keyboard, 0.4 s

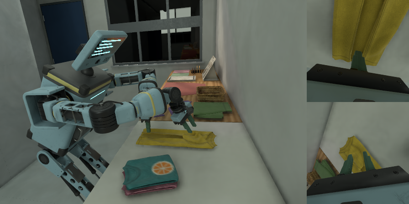R 156 427 850, 46 88 13, -63 43 -65, 31. L -65 510 1017, 0 100 0, -22 0 -98, 0. Base. Camera 556, -2 31 95, 100 7 0

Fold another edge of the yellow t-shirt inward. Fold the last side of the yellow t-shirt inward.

L> f23 s1
